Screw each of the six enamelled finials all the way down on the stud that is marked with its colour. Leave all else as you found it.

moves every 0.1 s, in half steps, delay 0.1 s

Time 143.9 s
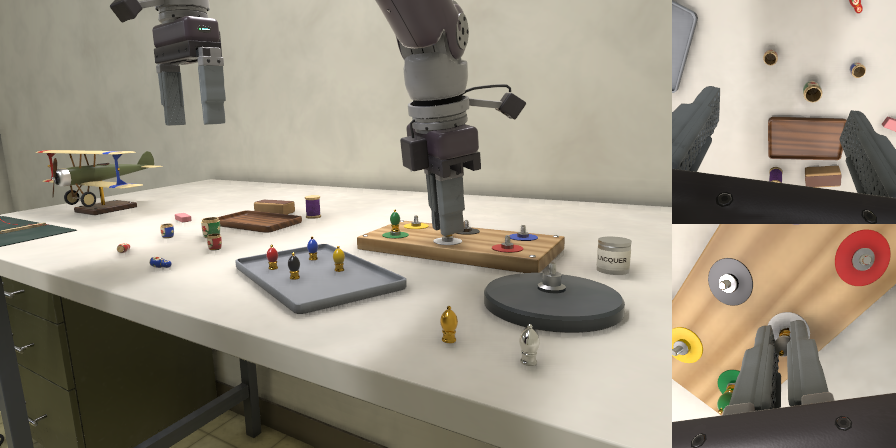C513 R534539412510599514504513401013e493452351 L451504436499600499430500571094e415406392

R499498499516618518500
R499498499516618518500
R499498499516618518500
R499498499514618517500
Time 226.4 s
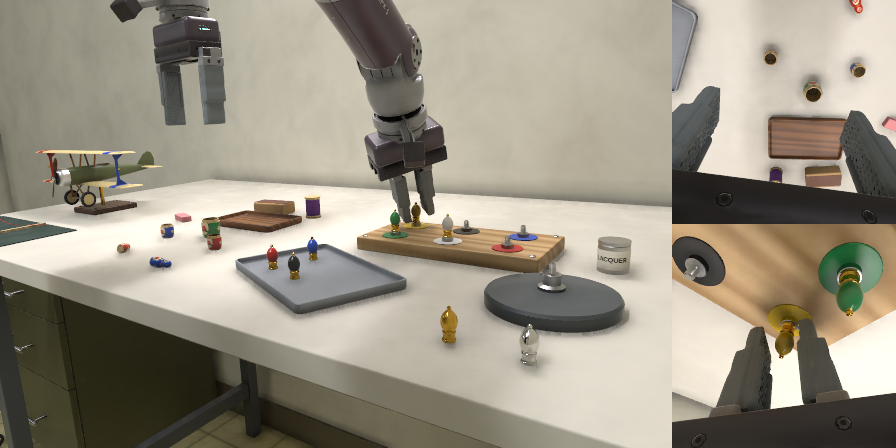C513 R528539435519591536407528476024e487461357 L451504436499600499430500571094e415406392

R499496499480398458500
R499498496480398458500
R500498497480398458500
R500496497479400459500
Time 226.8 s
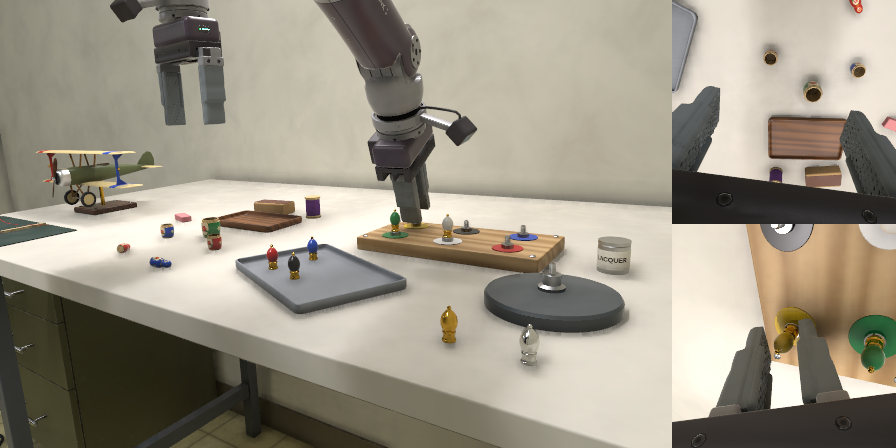C513 R527539435519591536462541417024e487460357 L451504436499600499430500571094e415406392

R500496497479400459500
R499498496480398458500
R500498497480398458500
R499498499481406462476
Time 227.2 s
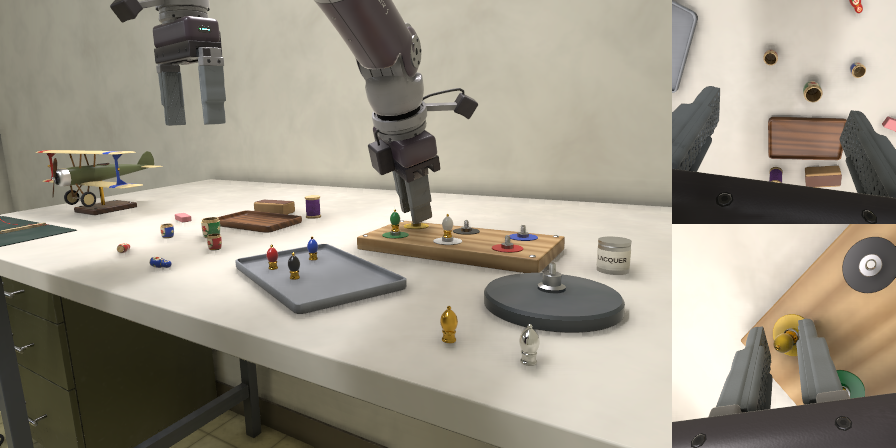C513 R528539435519591536541526413024e487460357 L451504436499600499430500571094e415406392

R497498497489446477500
R499498496497486494500
R499498496501502501500
hold
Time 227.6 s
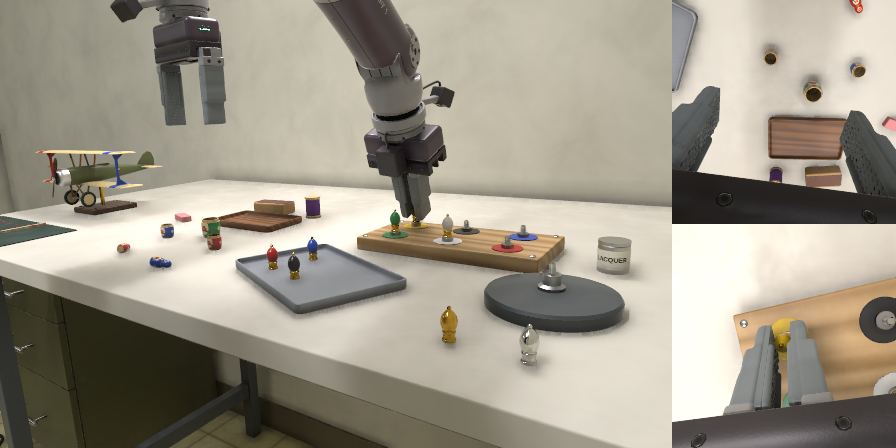C513 R528539435519591536577509437012e487460357 L451504436499600499430500571094e415406392

hold
R499498496504522510500
R499498496509546520500
R500498497514570528500
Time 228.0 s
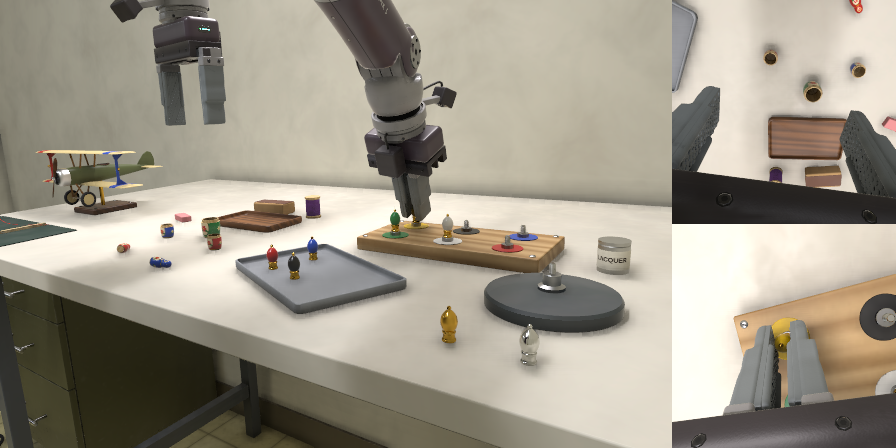C513 R528539435519591536572512432012e487460357 L451504436499600499430500571094e415406392

R500496497519588535500
R500498497521598541500
R500498497521600541500
R500500497523598539500
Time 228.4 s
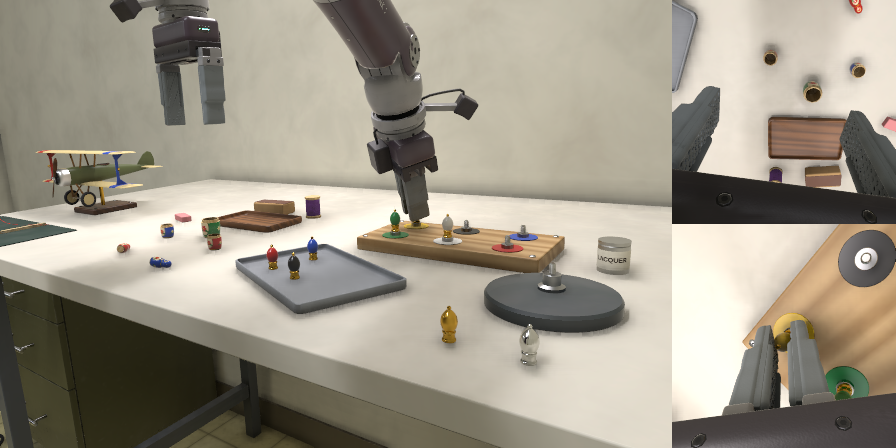C513 R527539435519592535516533407013e487461357 L451504436499600499430500571094e415406392

R499500499523598539500
R499500499521598541500
R499502499521600541500
R499502499521600541500
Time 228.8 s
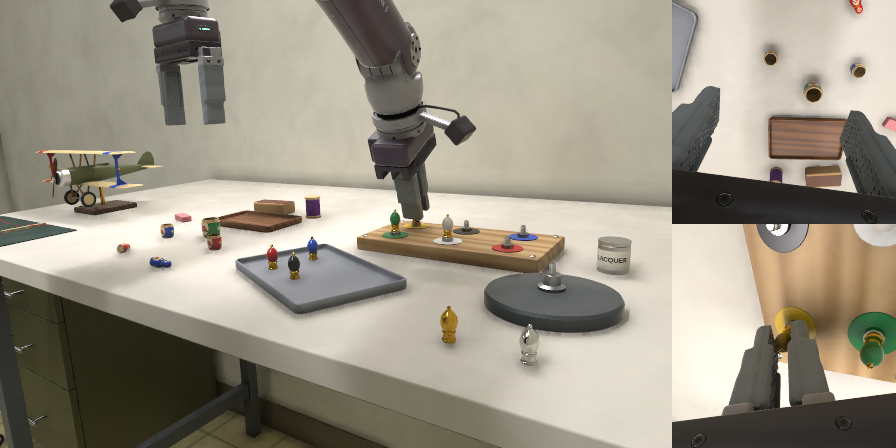C513 R527538435519591536441540430013e487460357 L451504436499600499430500571094e415406392

R499502499521598541500
R500502500520598540500
R499500499519596538500
R499500499517578531500
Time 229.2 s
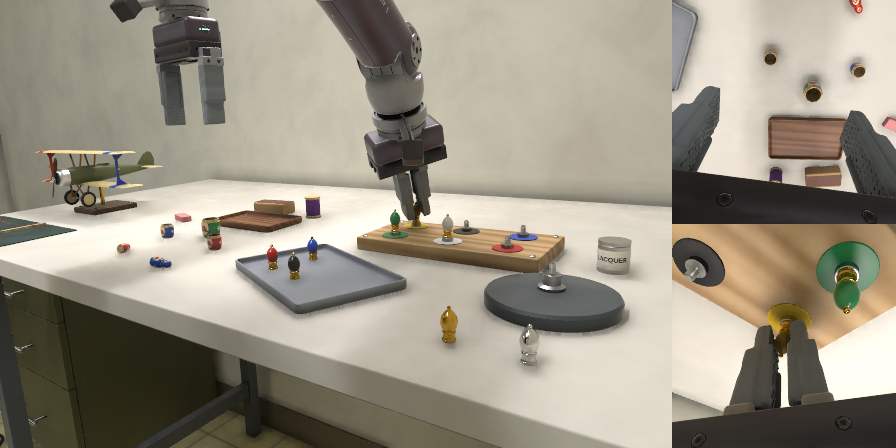C513 R527538435518592536402521496012e487461357 L451504436499600499430500571094e415406392

R500500497514556523500
R500500497509538514500
R500500497504524510500
R500500497503512506500
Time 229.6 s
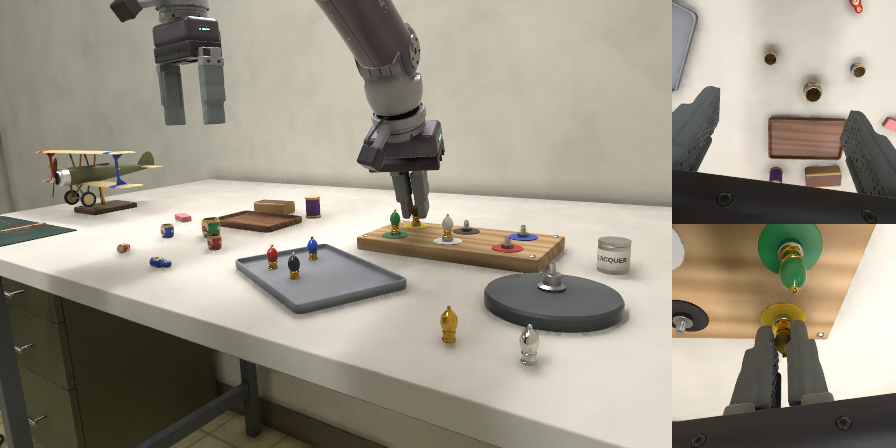C513 R527538435519591536409503541012e487460357 L451504436499600499430500571094e415406392

hold
R500500497501502501500
hold
hold
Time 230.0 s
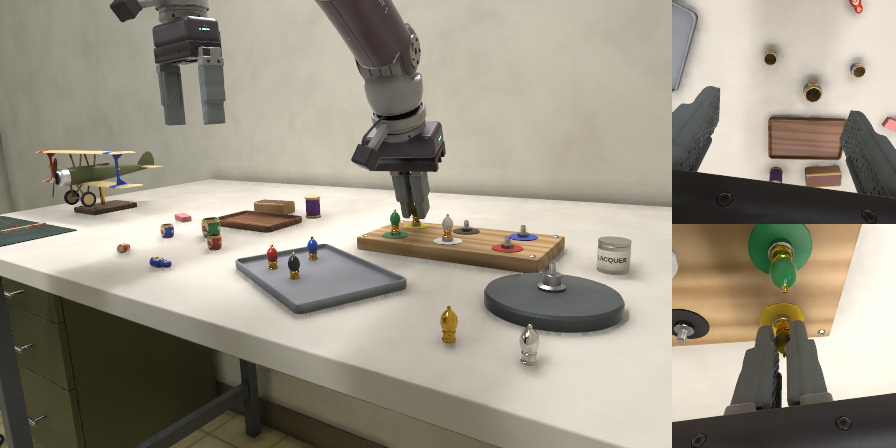C513 R527539435519591536411500546011e487460357 L451504436499600499430500571094e415406392

R500500497503522508500
R500500497509546520500
R500500497514572528500
R500500497519590535500
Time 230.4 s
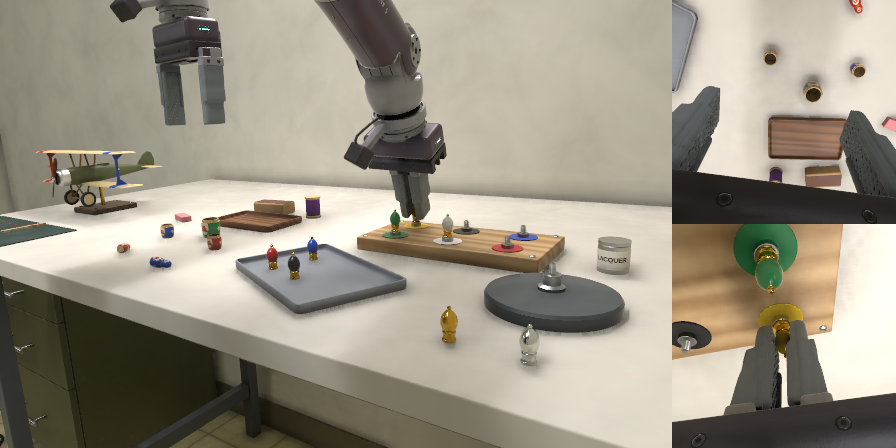C513 R527539435519591536425490565012e487461357 L451504436499600499430500571094e415406392

R500500497521598541500
R500498497523600542500
R500500497523600542500
R500500497521602541500
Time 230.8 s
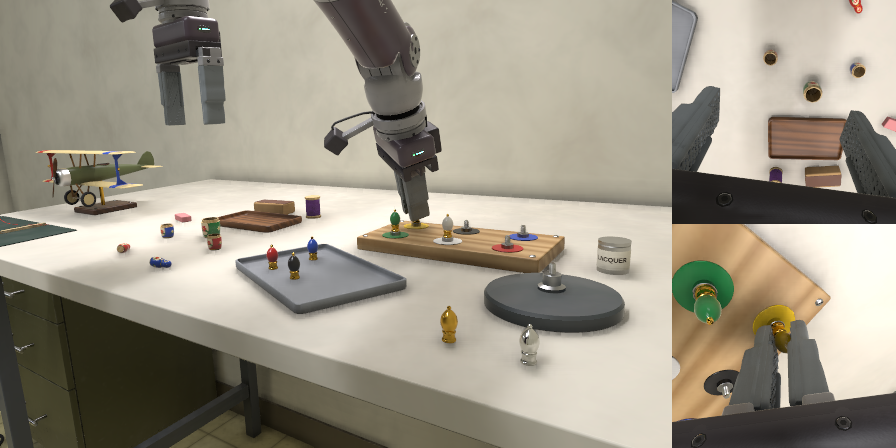C513 R527538435519592536483467593013e487461357 L451504436499600499430500571094e415406392

R499500499521602541500
R499500499521600541500
R499502499523600539500
R499502499523600539500
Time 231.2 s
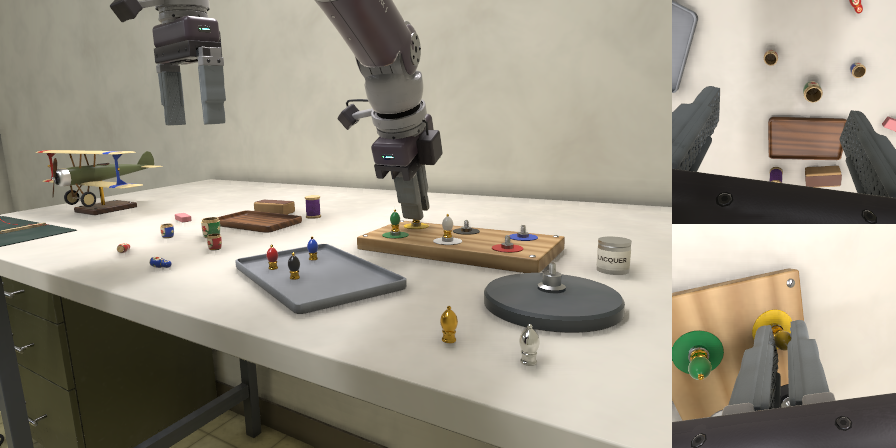C513 R528538435519592535567462564013e487461357 L451504436499600499430500571094e415406392

R499502499521602541500
R500502500520598540500
R500500500517578531500
R500500500513556521500
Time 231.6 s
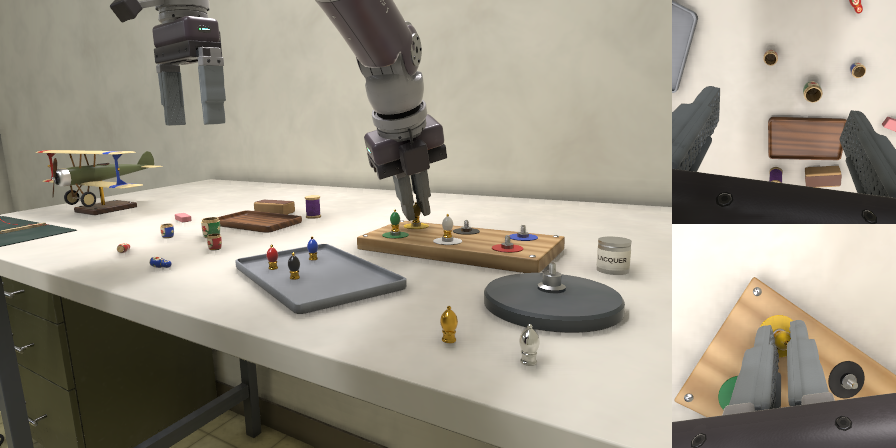C513 R527538435518592535598479503012e487461357 L451504436499600499430500571094e415406392

R499500499509540514500
R500500497507526510500
R500500497503512506500
hold
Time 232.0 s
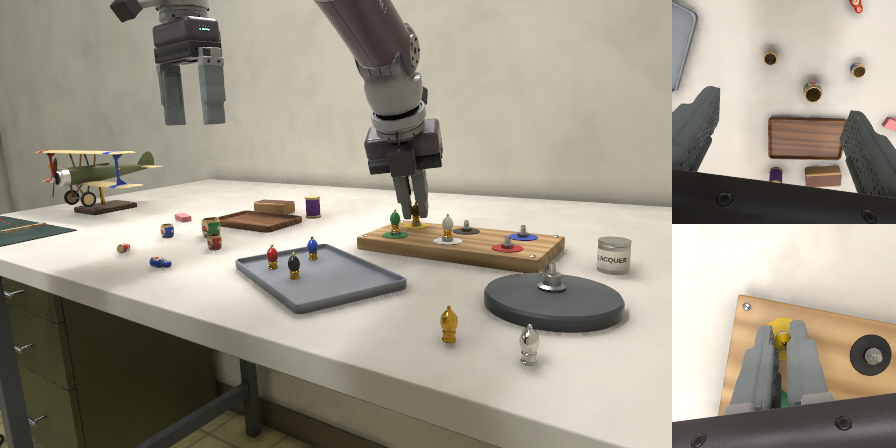C513 R527539435519591536595492470012e487460357 L451504436499600499430500571094e415406392

R500500497500500500500
hold
hold
R500500497500500500518
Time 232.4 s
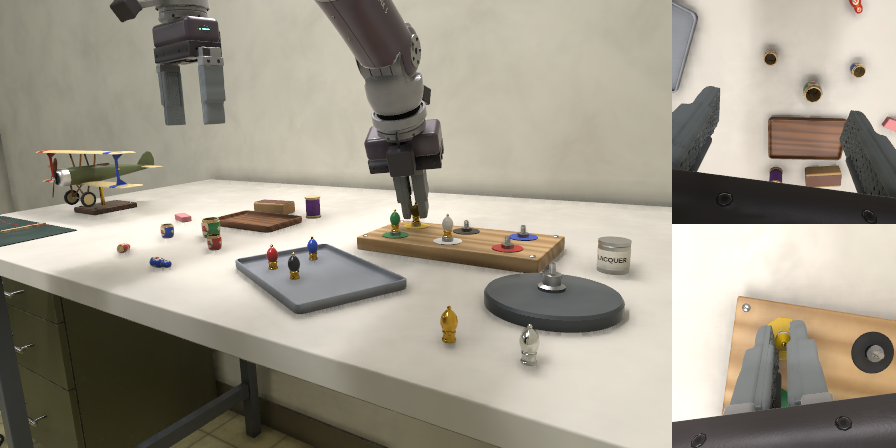C513 R527539435519591536595493469012e487460357 L451504436499600499430500571094e415406392

hold
R499496499
R499494499
R497492497500500500506
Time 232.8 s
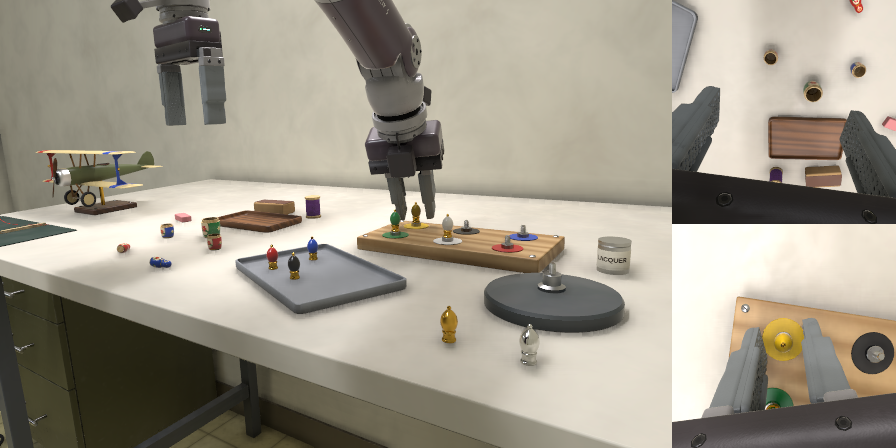C513 R528539435519591536595493469030e487461357 L451504436499600499430500571094e415406392

R499474496
R496454493500496500500
R480444477497482500500
R459448456494466503500
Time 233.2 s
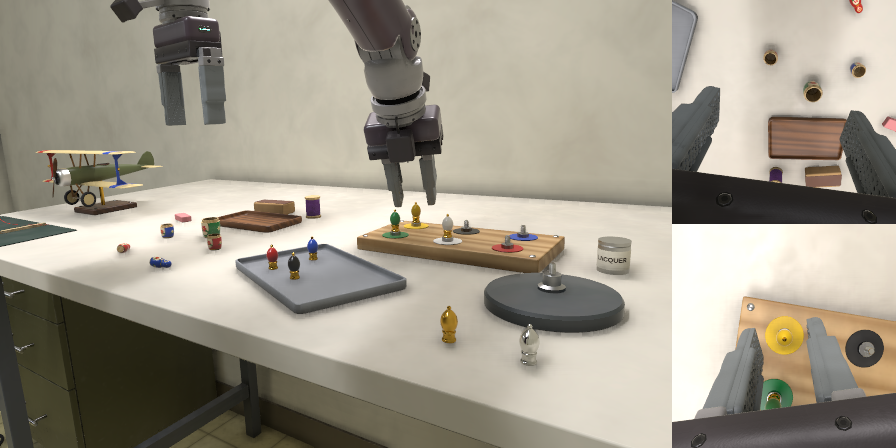C513 R527533434518592536596493472036e487456356 L451504436499600499430500571094e415406392

R440464435493454504500
R430484423492446506500
R426496418493444507500
R425500420496442507500
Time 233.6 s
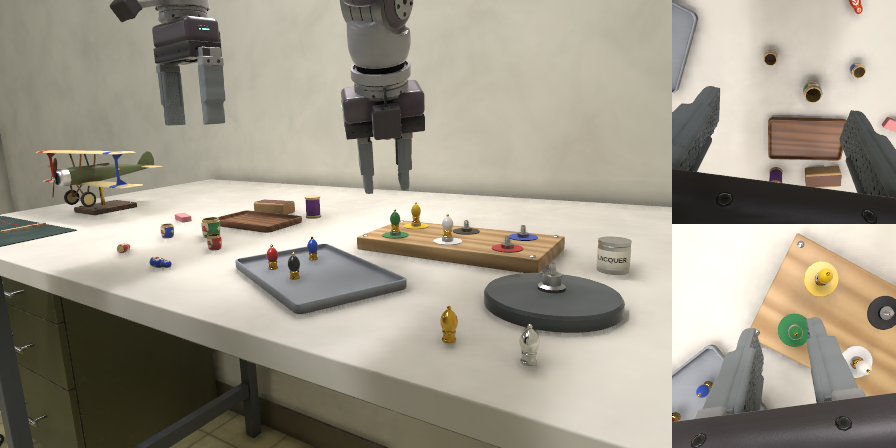C513 R514526421503593536600495506036e485435350 L451504436499600499430500571094e415406392

R425500420499442507500
R423500418500442508500
R423502418501444510500
R426506421504444510500
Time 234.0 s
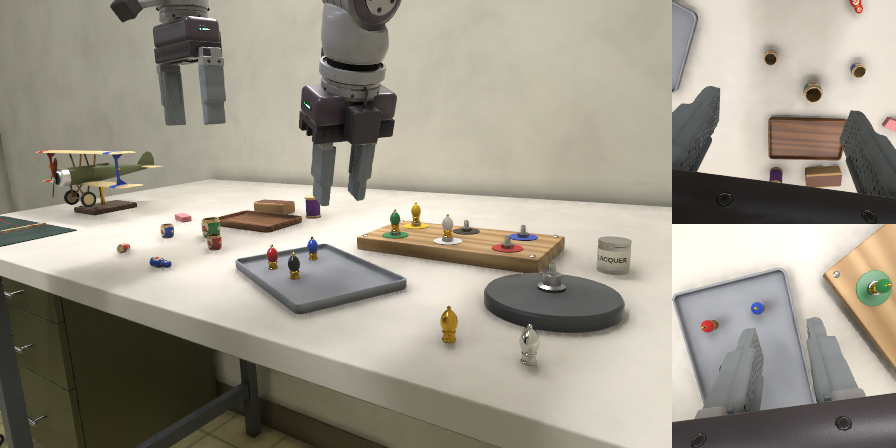C513 R495527402482593533586499551036e482424341 L451504436499600499430500571094e415406392

R440520435506450508500
R456534451507458507500
R474542472504474504500
R490538490501488504500
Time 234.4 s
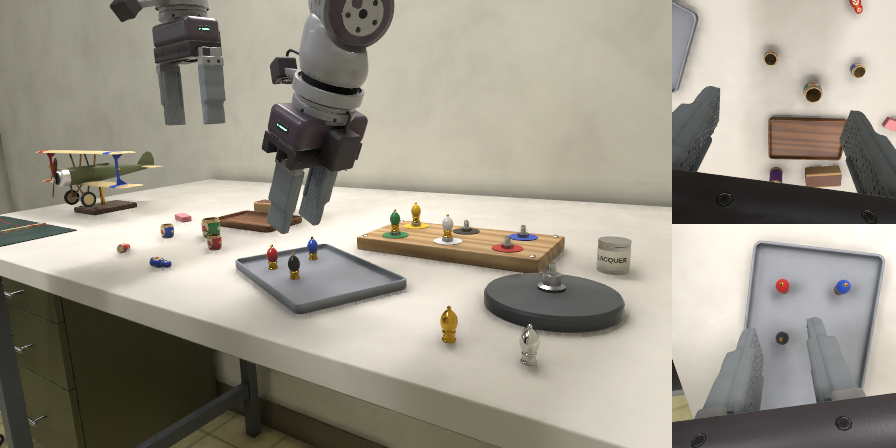C513 R486532392469590530569500573036e482424338 L451504436499600499430500571094e415406392

R497522497
R500506497500500500500
hold
hold
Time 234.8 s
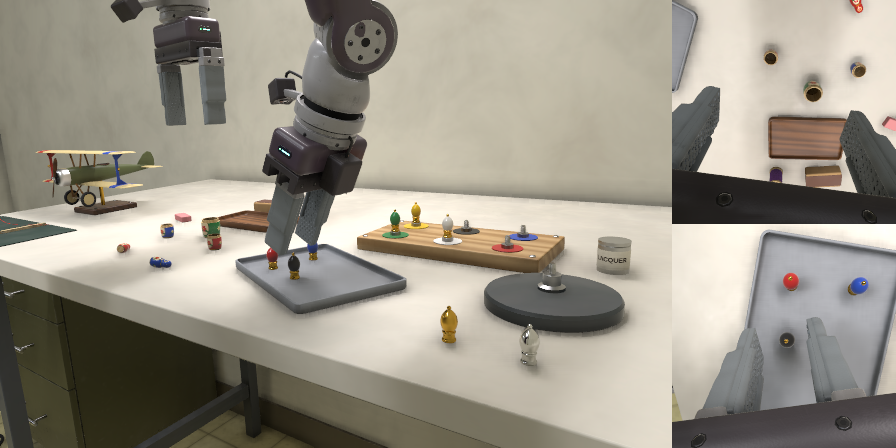C513 R485536392467590529567500575036e483428339 L451504436499600499430500571094e415406392

R499516499500500500495
R499534499500500500492
R499536499
R499526499
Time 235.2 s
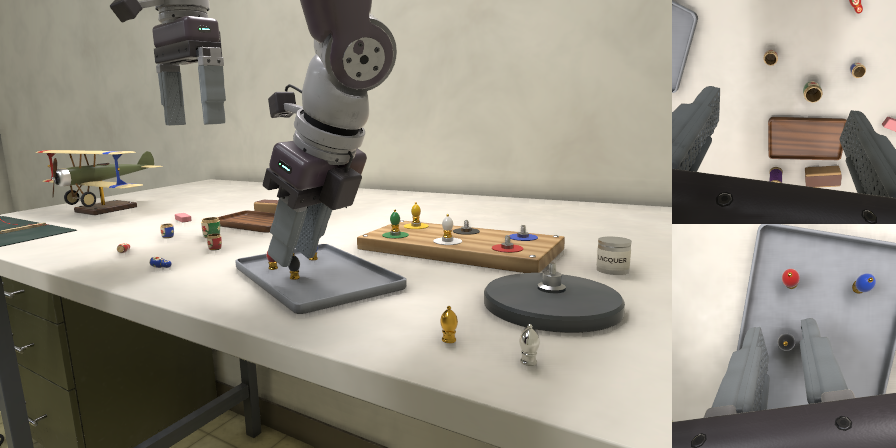C513 R485541392467590529567501575028e483431341 L451504436499600499430500571094e415406392

R499514499
hold
hold
R501496499500500500472
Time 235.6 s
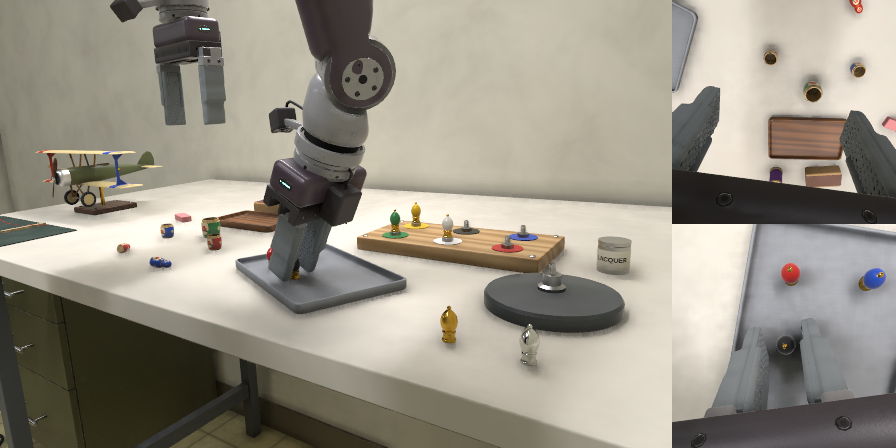C513 R485544392467590529567500575028e484434342 L451504436499600499430500571094e415406392

hold
hold
hold
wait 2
R499476499
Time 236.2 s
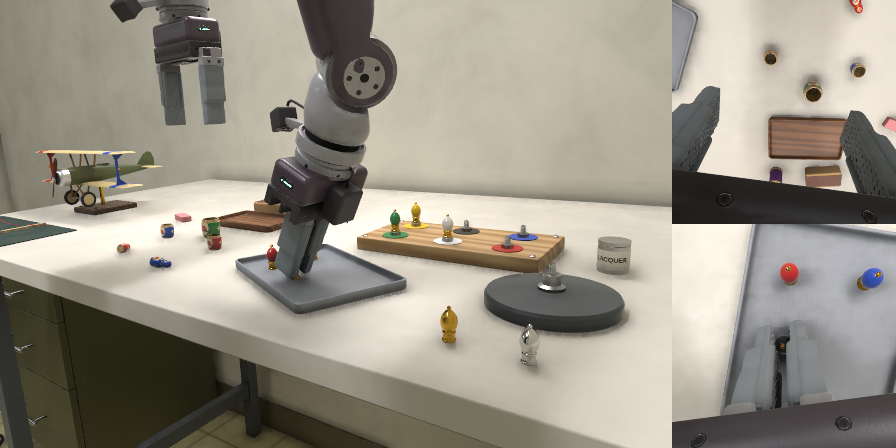C513 R485544392467590529567501575011e484434342 L451504436499600499430500571094e415406392

R499452499501502499500
R506434500500510500500
R517432506499518501500
R538444515499526501500
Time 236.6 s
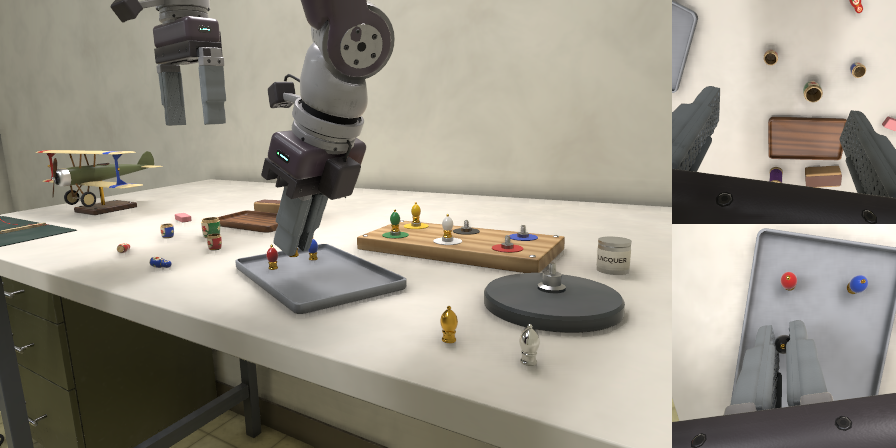C513 R486535392469590530569500572011e482427339 L451504436499600499430500571094e415406392

R558464524500534500500
R568482528500536500500
R572492529501538499500
R572494529501538499500
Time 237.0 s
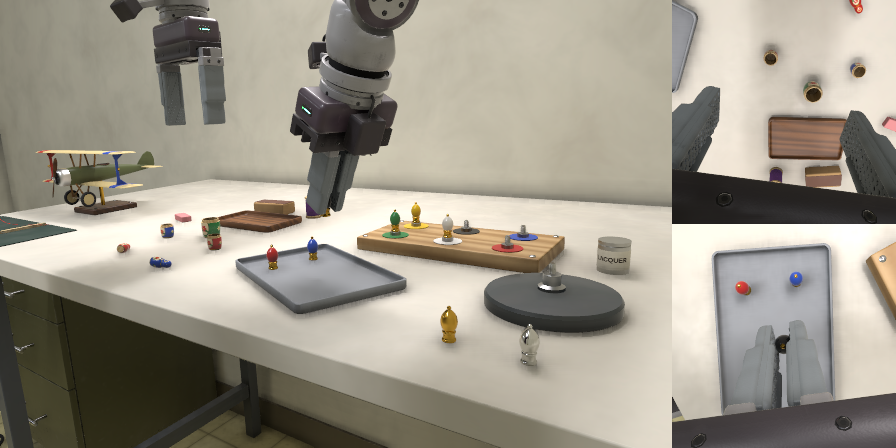C513 R497527397475590536584501555011e485423337 L451504436499600499430500571094e415406392

R572496529501536499500
R572498529501536499500
R571498531501538499500
R571498531501538499500
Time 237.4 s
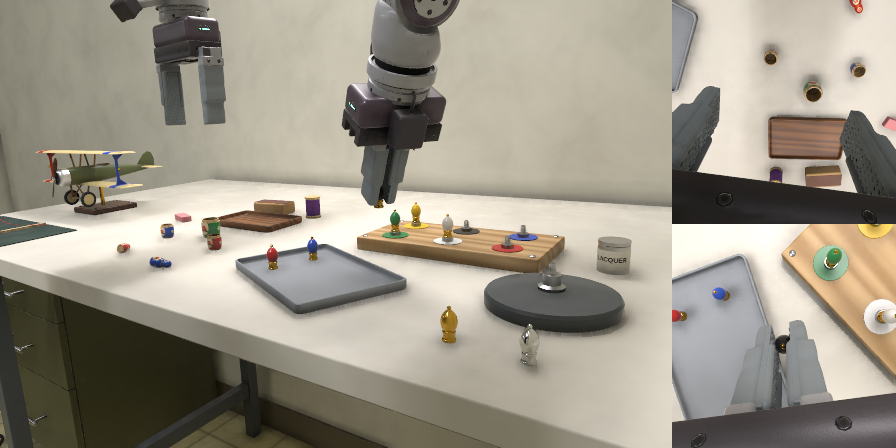C513 R513527403486590541595501530011e490427339 L451504436499600499430500571094e415406392

R574498531501538499500
R572498529501538499500
R572500529501536499500
R568506528501530499500
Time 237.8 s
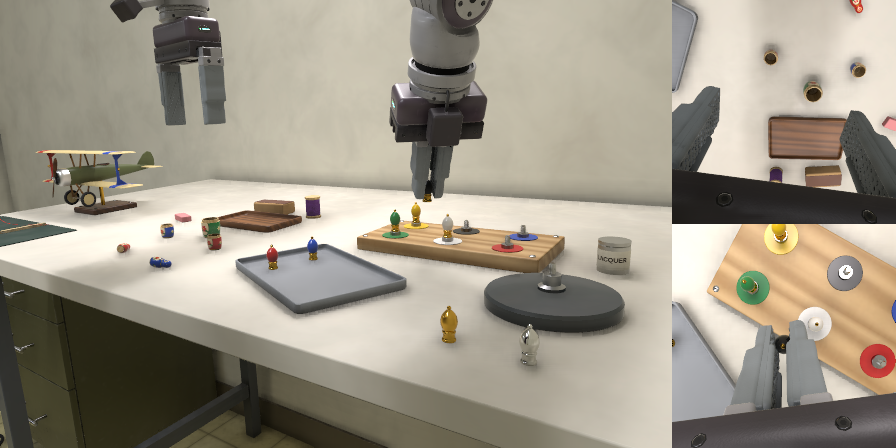C513 R528527410498590543600501502011e495433342 L451504436499600499430500571094e415406392

R561512524503522497500
R538522515
R516528507501504499500
R501520501
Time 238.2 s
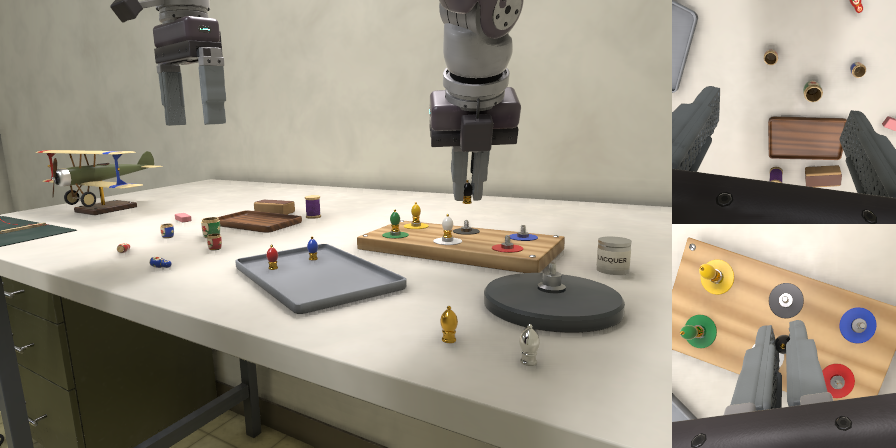C513 R541530415505590543599501486011e499442344 L451504436499600499430500571094e415406392

hold
hold
hold
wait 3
R499500499
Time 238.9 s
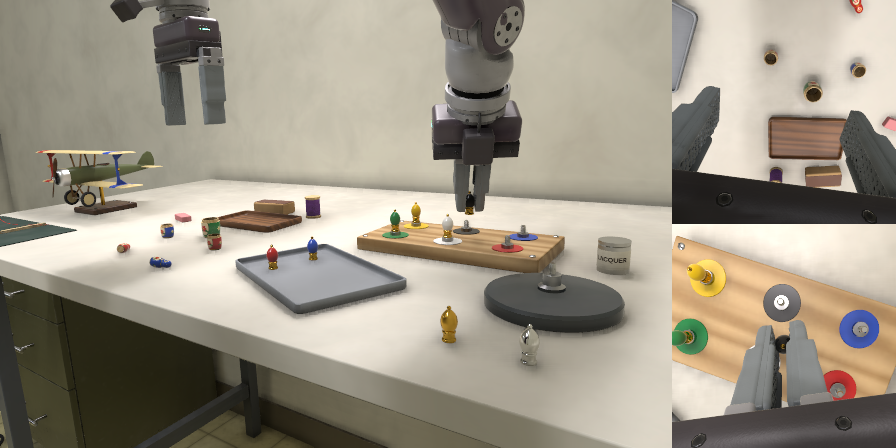C513 R541533416506590543599500486011e499445345 L451504436499600499430500571094e415406392

hold
hold
hold
R500498511
R502500524
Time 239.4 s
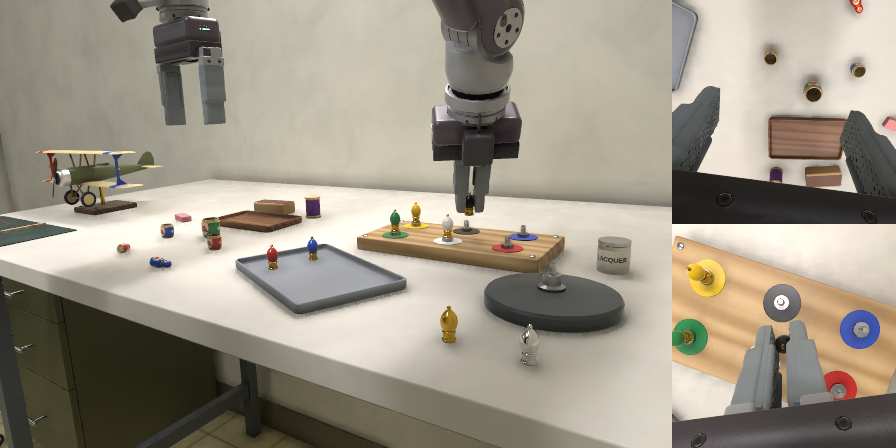C513 R541533416506590543599500486011e499445345 L451504436499600499430500571094e415406392

R503502531
R504504533501500499500
R502508524
R500512514
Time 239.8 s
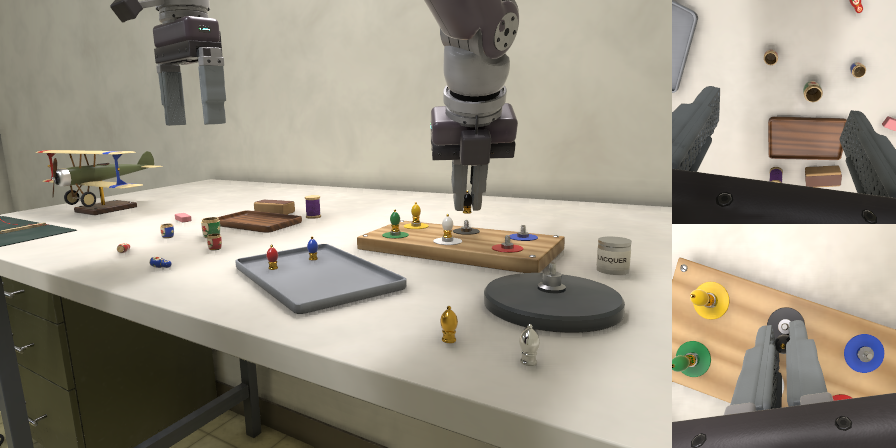C513 R542534422506590543599500486011e499453348 L451504436499600499430500571094e415406392

R499510504
R499508499
R499504499
R499504499
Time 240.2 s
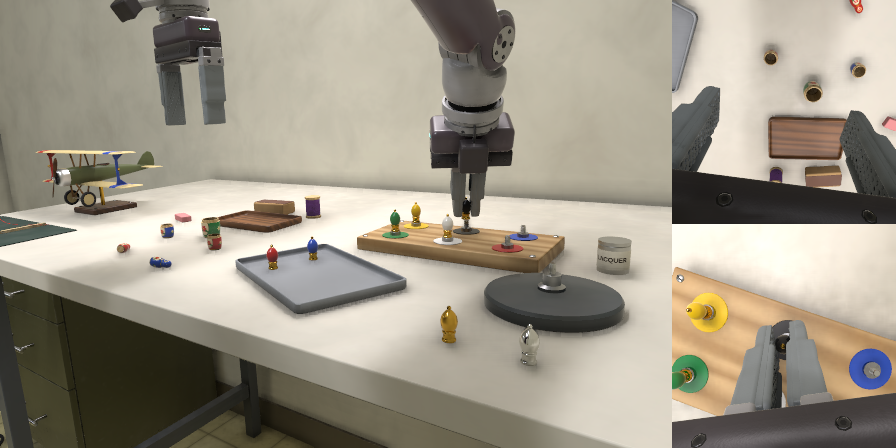C513 R542536424506590543599500486011e499457349 L451504436499600499430500571094e415406392

R497504497
R497504497500502500500
R497502497500514500500
R499502499500528500500
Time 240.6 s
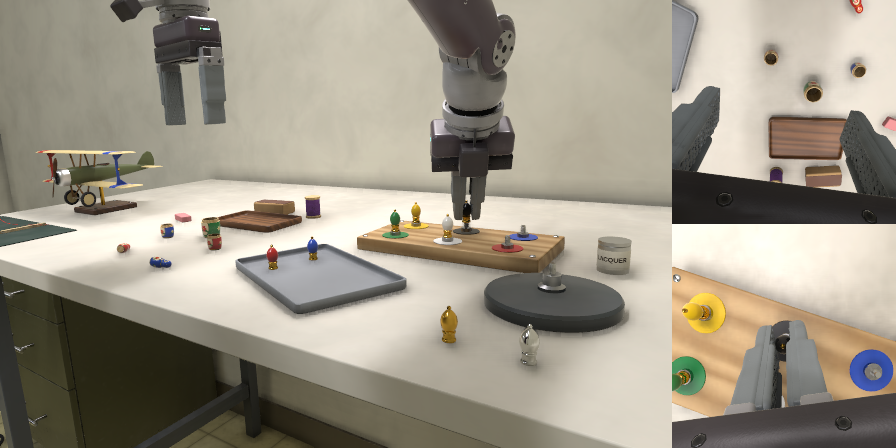C513 R543537424507590544599500485011e499458349 L451504436499600499430500571094e415406392

R499502499501536501500
R497500497500534503500
R497496497500522503500
R497494497
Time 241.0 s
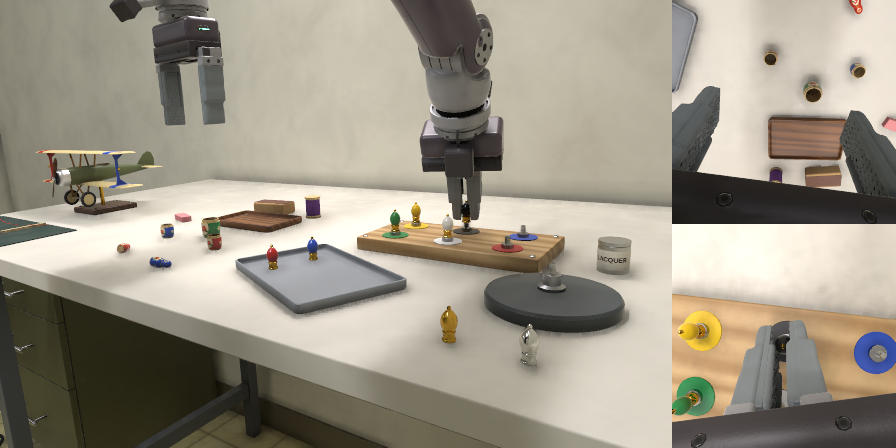C513 R543537424517590541593499463011e496454350 L451504436499600499430500571094e415406392

hold
R497492497
hold
hold
R499496499500500500514
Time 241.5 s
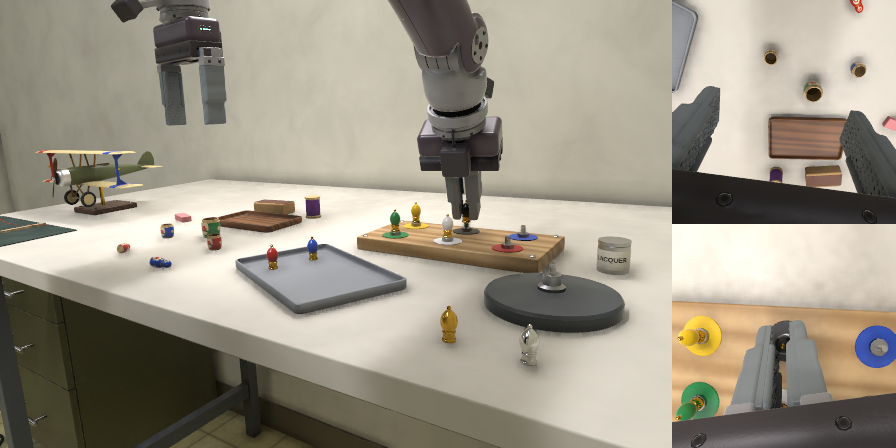C513 R543537424518590540591500460011e496454350 L451504436499600499430500571094e415406392

R499498499500494497500
R500500497491462483500
R500500497483426466500
R500498497480408458500
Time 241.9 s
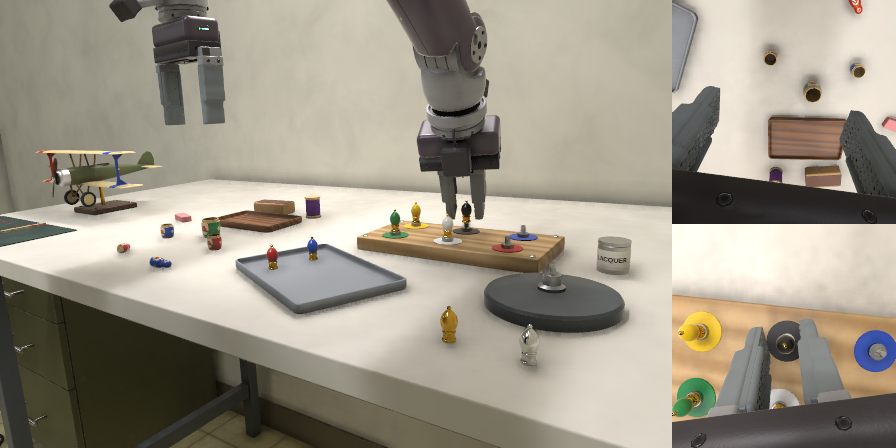C513 R543537424518590539597490478025e496455351 L451504436499600499430500571094e415406392

R499496499480406458500
R497496497480406458500
R499498496480406458500
R500498497479406459500
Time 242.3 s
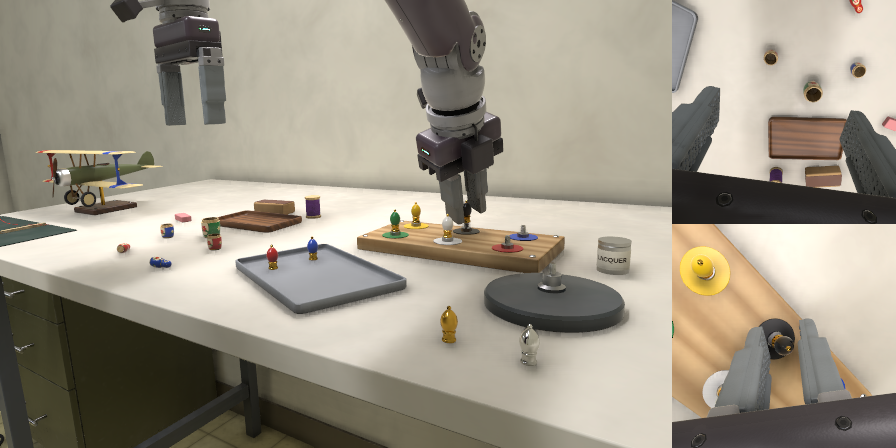C513 R543537424518590539585466540025e496455351 L451504436499600499430500571094e415406392

R500498497479404459500
R499498499479404459500
R499496499479406459500
R497498497479406459500
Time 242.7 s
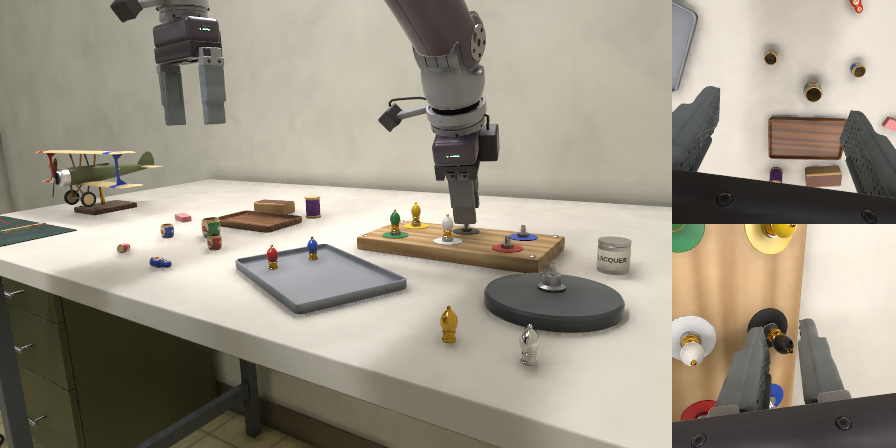C513 R543537424518591537525459588025e496456351 L451504436499600499430500571094e415406392

R499498496479404459500
R500496497479404459500
R499496499479406462500
R497498497479406462500
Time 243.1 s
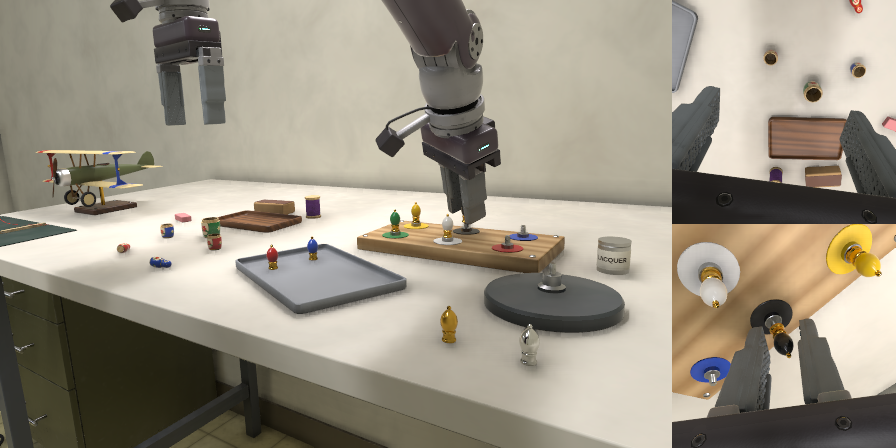C513 R543537424519591536450477583025e495456351 L451504436499600499430500571094e415406392

R499498496477404461500
R500498497477404461500
R499498499479404462500
R497498497479404462500
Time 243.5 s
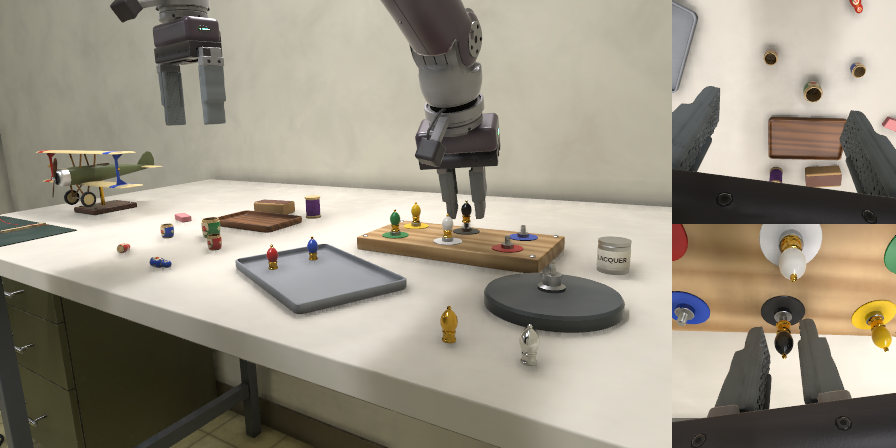C513 R543537424519592535405509530025e495457351 L451504436499600499430500571094e415406392

R499498496479404462500
R499498496479404462500
R497498497476404462500
R499498499476404462500
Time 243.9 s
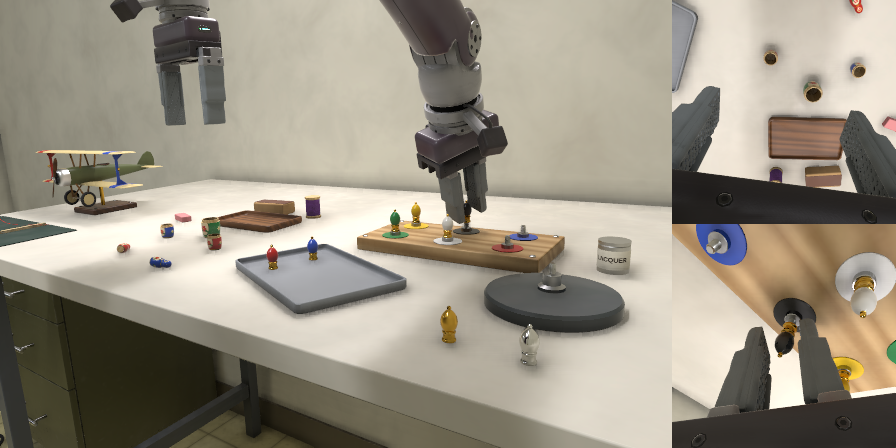C513 R543537424519592534416534457025e495457351 L451504436499600499430500571094e415406392

R500498497477404463500
R500498497479404465500
R499498496479404465500
R499498496477404463500
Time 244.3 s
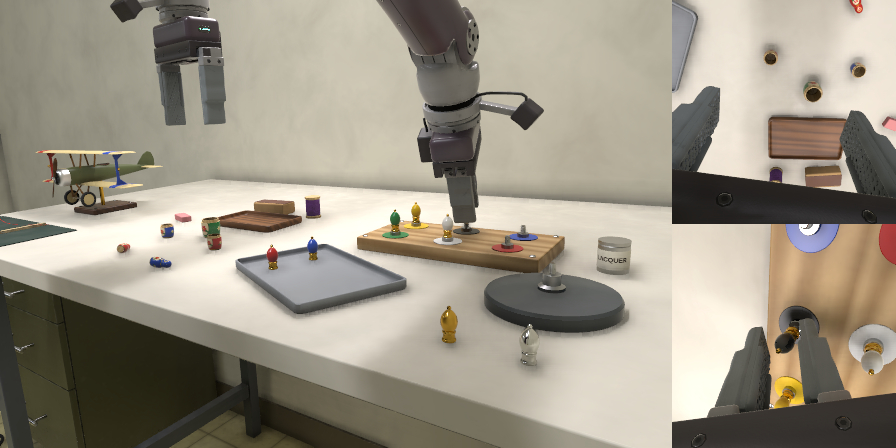C513 R543537424520593532486535407025e495459352 L451504436499600499430500571094e415406392

R499498499477404463500
R499496499476404465500
R499498496479410468500
R500498497489444480500
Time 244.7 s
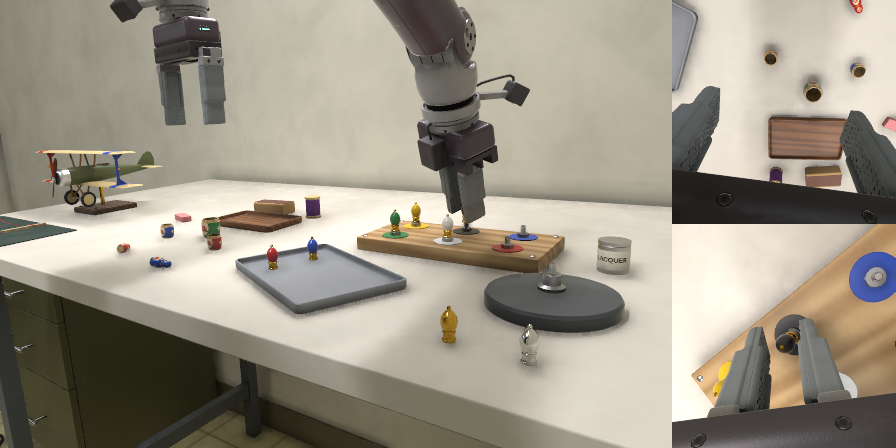C513 R543537424521593531551517415025e494459352 L451504436499600499430500571094e415406392

R500498497496480493500
hold
hold
R497496497501504501475
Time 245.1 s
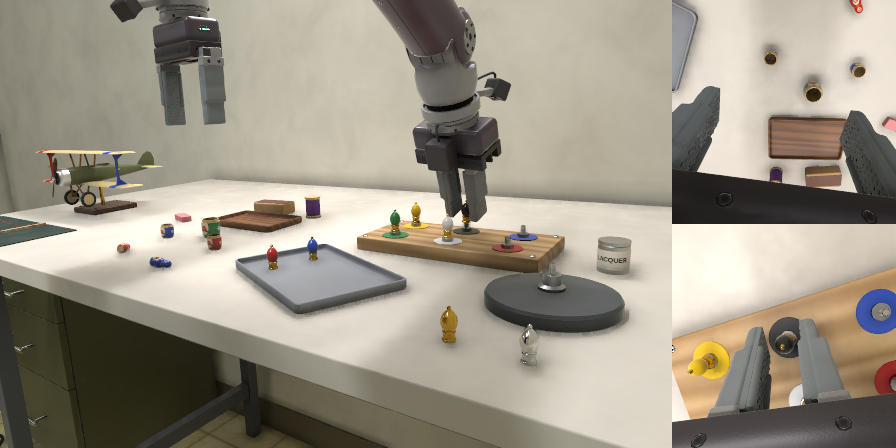C513 R543537424521593531572507431025e494459352 L451504436499600499430500571094e415406392

R499496496506516506500
R499496496513554518500
R497498497520590531500
R497498497524608538500
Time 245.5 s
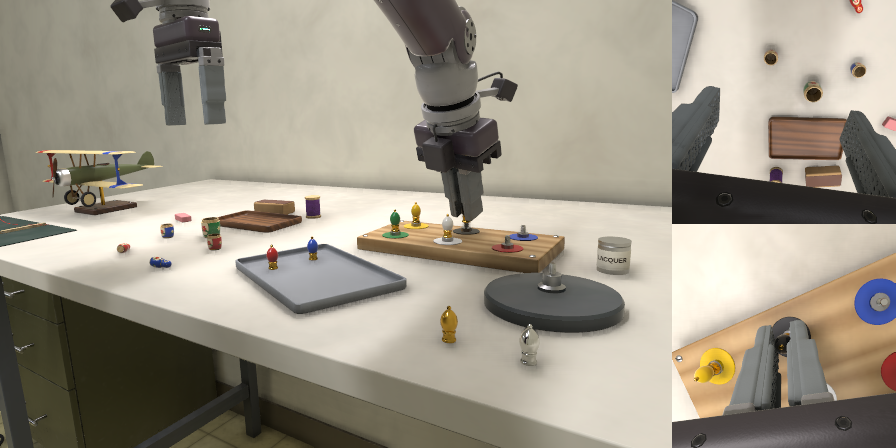C513 R543537424521593531549517414012e494459352 L451504436499600499430500571094e415406392

R497498497526610539500
R497498497528612539500
R497500500528612539500
R497500500527612538500
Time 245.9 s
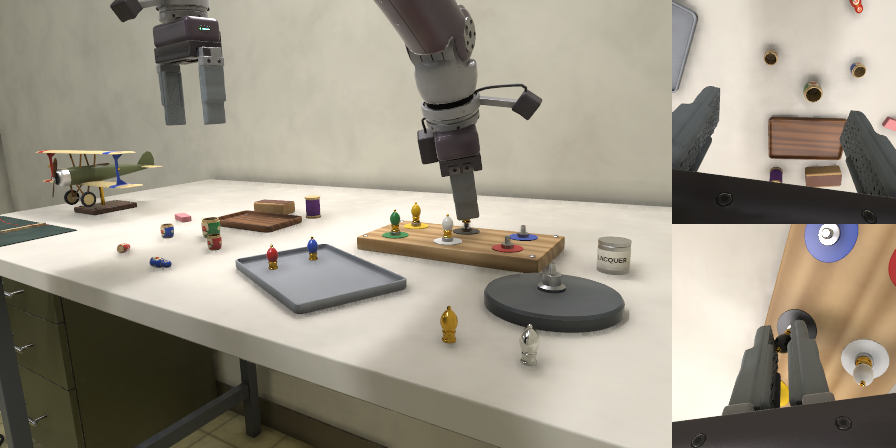C513 R543537424521593530475535410013e494459352 L451504436499600499430500571094e415406392

R497502500527610538500
R499502501527610538500
R499502501527610538500
R500502500527612538500
